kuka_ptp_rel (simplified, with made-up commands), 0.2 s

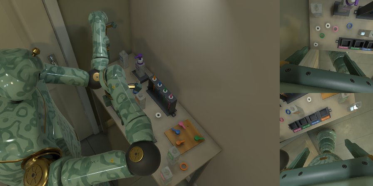R joints 119 27 -94 117 -99 104 -124, 341 -70 1203, 0 0 -100, 0 -100 0, 110. L joints 68 -23 56 104 40 159 41, 437 373 1092, 0 0 -100, 0 -100 0, 110. Torso joints 415. Base. Camera 207 -549 2025, 25 52 -82, 90 -44 -1

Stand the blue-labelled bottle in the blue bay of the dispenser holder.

R: PTP_REL {A1 -0.01, A2 -0.03, A3 -0.02, A4 -0.06, A5 0.00, A6 0.00, A7 -0.04}
L: PTP_REL {A1 -0.01, A2 0.03, A3 -0.01, A4 -0.06, A5 0.02, A6 0.02, A7 0.03}
SET_base({forward 22.1, left -21.6, turn_left 2.81})
